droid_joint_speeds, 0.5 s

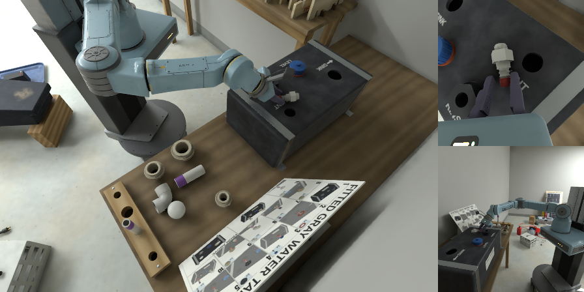R joints 60 88 86 94 92 -43 26, 719 -124 184, 69 32 -65, 42 -91 -1, 28. Torso joints 528. Camera 732 -648 729, -20 47 -86, 93 37 -1

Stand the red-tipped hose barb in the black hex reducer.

[0.00, 0.00, 0.00, -0.01, 0.03, 0.00, -0.04, 1.00, 0.000]
